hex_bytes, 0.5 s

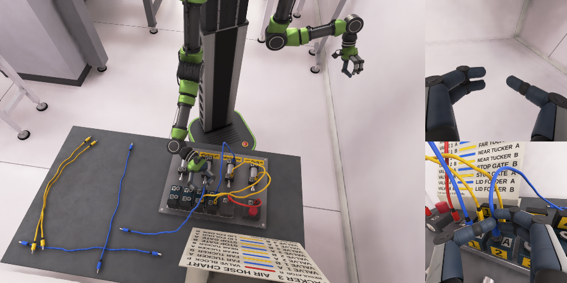R -17 968 334, 24 9 -97, -97 0 -24, 0, tips 0 -9 126, 12 6 133, -12 10 130. L 705 828 871, 19 47 -86, 2 88 48, 31, tips 0 24 129, 12 -24 130, -12 -24 130. Base. Camera 1073, 2 86 51, 100 -2 0

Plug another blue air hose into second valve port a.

78B8077F1800800800FFF8008008008008008008008008007FC802800800800800C0D800800800800800800800800800800800800
